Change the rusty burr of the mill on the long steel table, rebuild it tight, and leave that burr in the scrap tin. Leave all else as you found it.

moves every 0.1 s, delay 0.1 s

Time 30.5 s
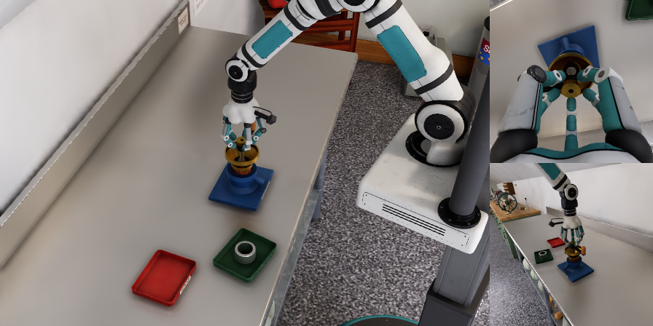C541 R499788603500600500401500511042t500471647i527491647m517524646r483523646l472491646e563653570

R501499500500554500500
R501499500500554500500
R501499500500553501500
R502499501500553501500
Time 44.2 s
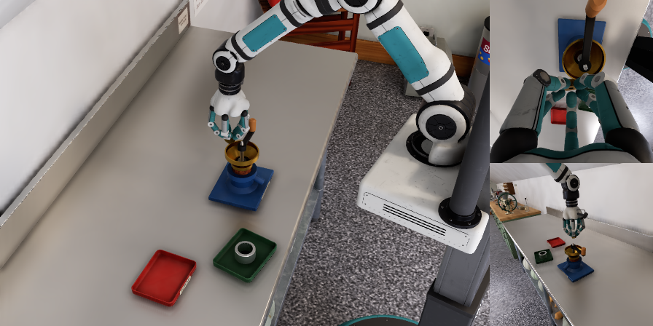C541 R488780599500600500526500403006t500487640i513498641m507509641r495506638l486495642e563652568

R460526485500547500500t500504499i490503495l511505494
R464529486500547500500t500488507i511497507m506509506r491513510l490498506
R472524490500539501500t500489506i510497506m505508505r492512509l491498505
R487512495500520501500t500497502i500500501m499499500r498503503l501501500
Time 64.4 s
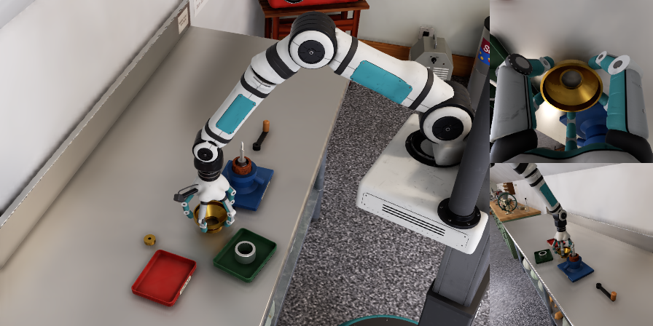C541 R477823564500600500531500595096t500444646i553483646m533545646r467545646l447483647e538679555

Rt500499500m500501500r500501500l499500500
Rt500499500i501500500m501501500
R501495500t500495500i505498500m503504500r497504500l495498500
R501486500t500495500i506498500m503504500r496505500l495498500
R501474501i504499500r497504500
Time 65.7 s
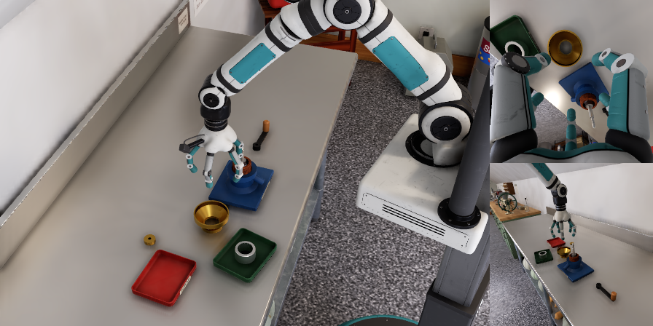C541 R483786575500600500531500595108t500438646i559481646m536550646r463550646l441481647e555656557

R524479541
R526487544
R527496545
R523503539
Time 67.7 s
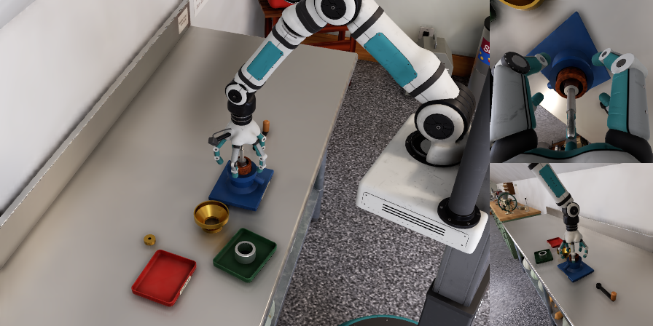C541 R498808603501600500531500595108t500438646i559481646m536550646r463550646l441481647e554664575

hold
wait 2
Rt500502500i498500500m499498500r501499500l501501500
Rt500506500i495501500m497495500r503496500l505502500
Rt500509500i492503500m495493500r505493500l508503500
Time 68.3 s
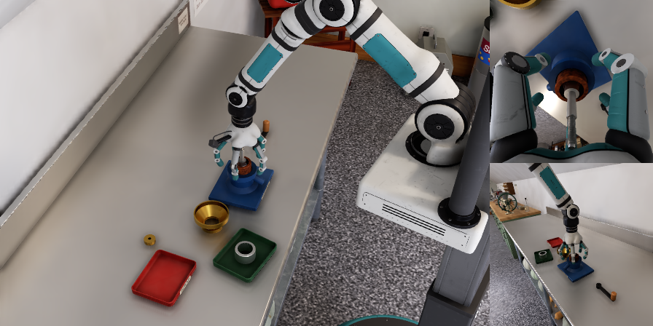C541 R499809603500600500531500595108t500438646i559481646m536550646r464550646l441481647e553665575

Rt500510500i490503500m493491500r507491500l510503500
Rt500511500i489504500m493491500r507491500l511503500
Rt500511500i489504500m493491500r507491500l511503500
Rt500511500i489504500m493491500r507490500l511504500
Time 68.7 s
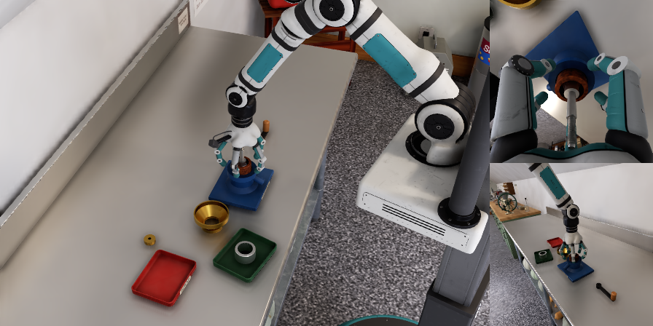C541 R499809603500600500531500595085t500450646i549484647m530541646r470541647l451484647e553665575

Rt500511500i489503500m493491500r507490500l511504500
Rt500511500i489503500m493491500r507490500l511504500
Rt500505500i495501500m497496500r503496500l505502500
Rt500505499i492503498m496494498r505494498l508502498
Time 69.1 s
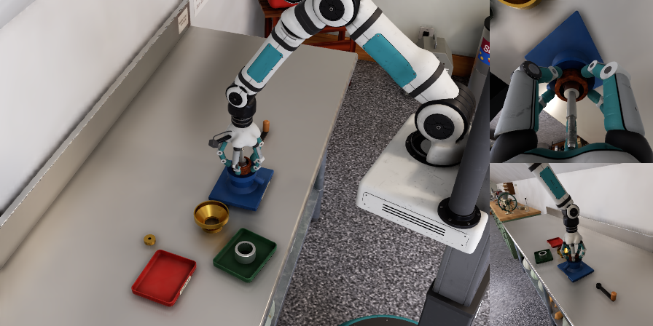C541 R499809603500600500531500595057t500464647i535488647m521530646r478530647l464489647e553665575

Rt500510496i486505494m492488494r509488494l514504494
Rt500517493i478507490m487481490r513481490l522507490
Rt500516493i478507490r513482490l521507490
R501497500
R501490500i479506490
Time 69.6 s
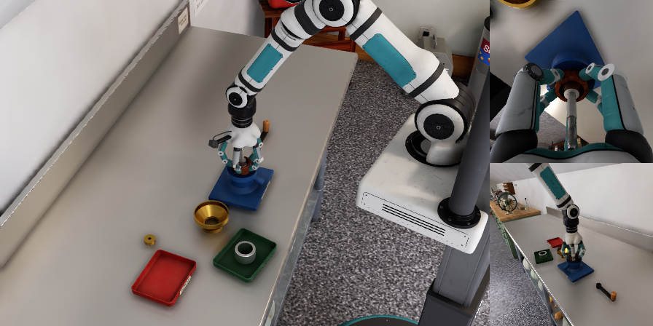C541 R499809603500600500531500595050t500467646i532490646m519527645r481526646l469490646e553665575

R501479501
R501464501
R502451500
R502444500
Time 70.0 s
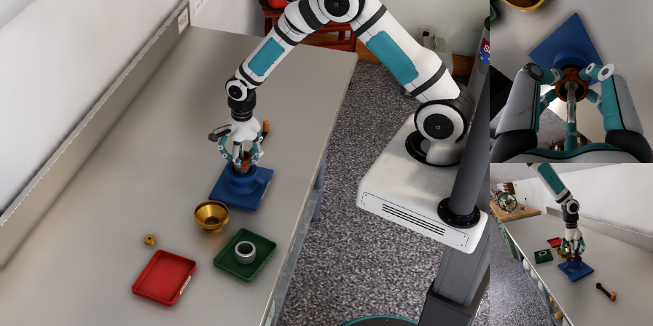C541 R499801603500600500531500595050t500467646i532490646m519527645r481526646l469490646e557660574

R502444500
R500449500
R498457496
R491474483
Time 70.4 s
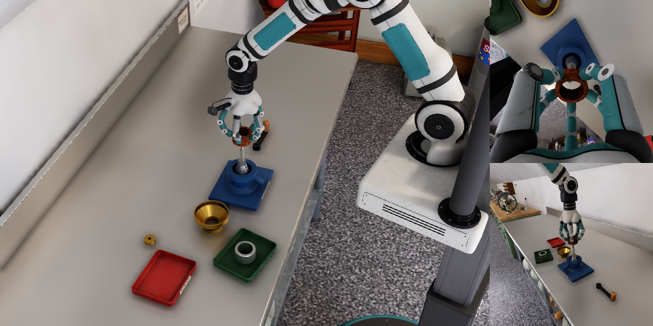C541 R499779603500600500531500595050t500467646i532490646m519527645r481526646l469490646e568649568

R483491469
R477504459
R476510456
R476514455
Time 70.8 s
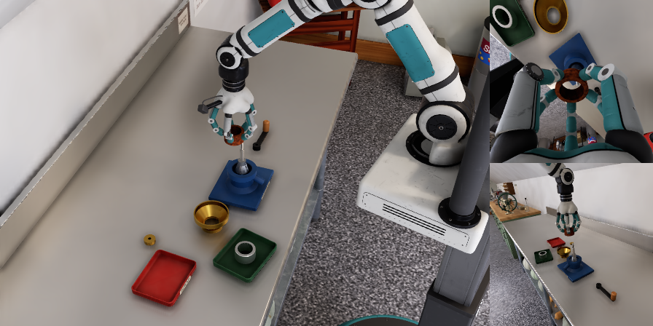C541 R492773591500600500531500595050t500467646i532490646m519527645r481526646l469490646e567648562

R476516455
R476518456
R476518456
R476518457
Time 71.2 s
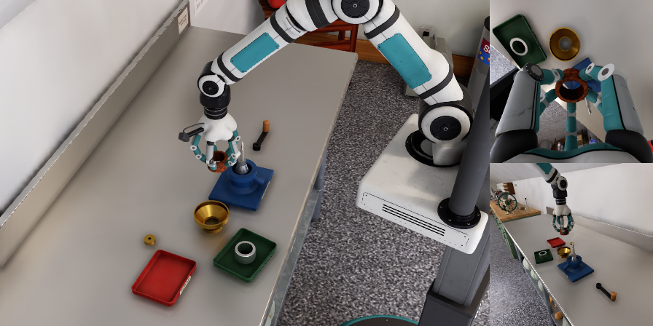C541 R481781572501600500531499595050t500467646i532490646m519527645r481526646l469490646e558653556

R477519457i478505490
R477520457
R477520457
R477521457
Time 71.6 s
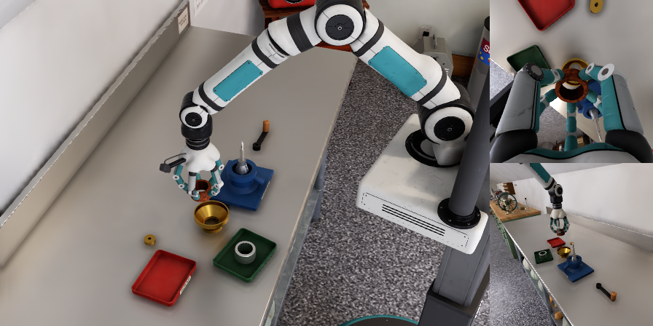C541 R470790553501600500531499595050t500467646i532490646m519527645r481526646l469490646e548662548

R477521458
R477522458
R477523459
R478525459
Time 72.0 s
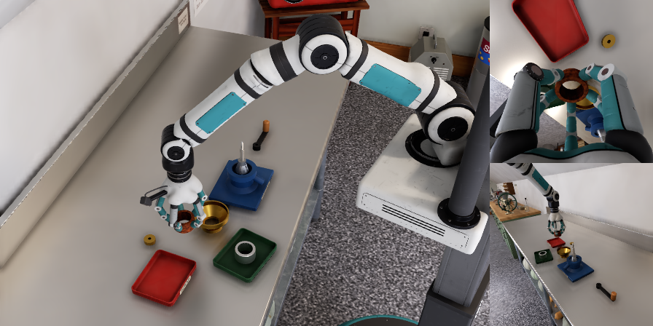C541 R459800534501600500531499595050t500467646i532490646m519527645r481526646l469490646e540674539

R479525461500501501500
R484523469
R489518479
R496509491
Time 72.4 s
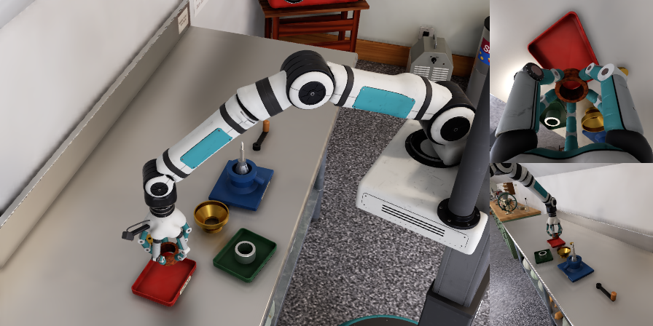C541 R450812518501600501532499595050t500467646i532490646m519527645r481526646l469490646e533690531

R500502498
hold
hold
R502497500
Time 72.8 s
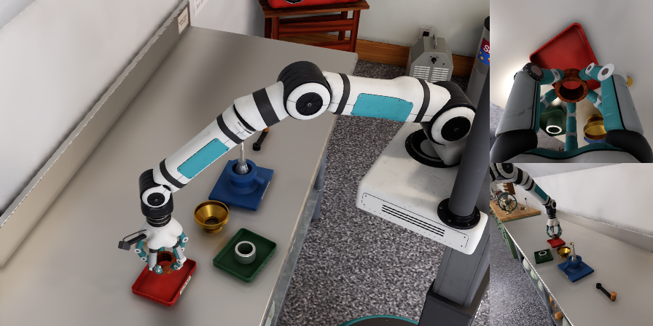C541 R449815516500600500532500595050t500467646i532490646m519527645r481526646l469490646e532694530

hold
hold
hold
R499506499
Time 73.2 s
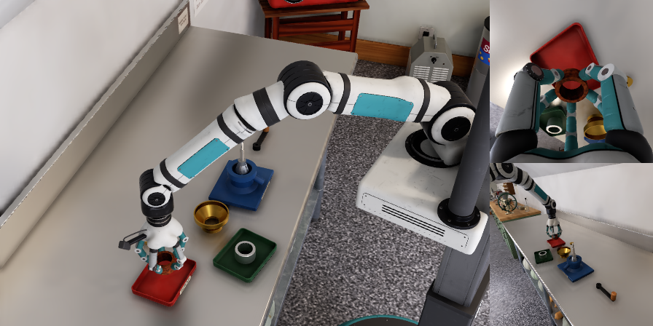C541 R449815515500600500532500595050t500467646i532490646m519527645r481526646l469490646e532694530

R496514498
R498521499
R500520500
R502516500
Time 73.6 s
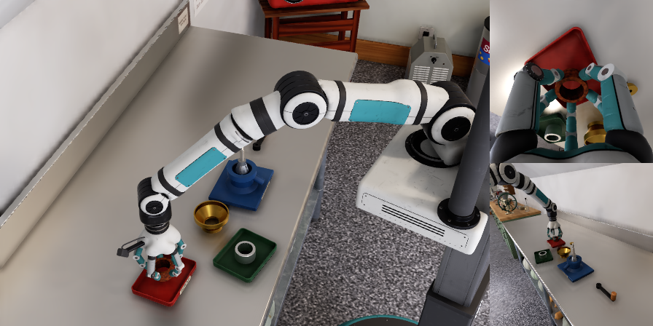C541 R447822515501600500532499595050t500467646i532490646m519527645r481526646l469490646e530699529

R501509500
hold
R502499501
hold
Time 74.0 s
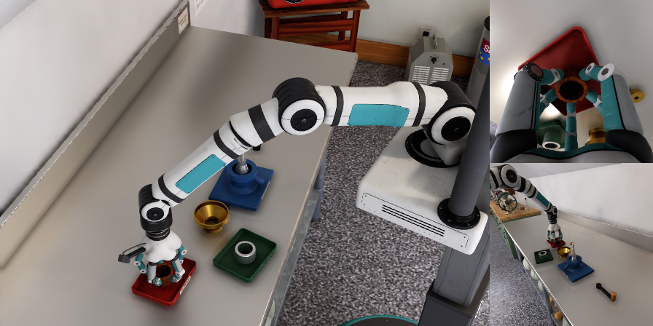C541 R447826515500600500532500595050t500467646i532490646m519527645r481526646l469490646e530704529

hold
R501499500t500512495i483503493m491486494r509487493l515505494
R501499500500499500500t500504498i494501498m497495498r503495498l505502498
Rt500499500i501500500m500501500r500501500l499500500
R502499500500500500500
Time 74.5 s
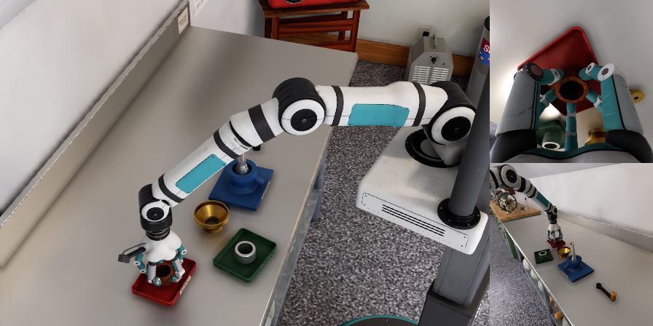C541 R447826515500600500531500595051t500467646i532489646m520527646r481527646l469490646e530704529

Rm500501500r500501500
R502497500t500499500i500499500l499500500
R502490500t500497500i502499500m502502500r498502500l497499500
R503481501t500492500i507497500m505506500r495506500l493497500
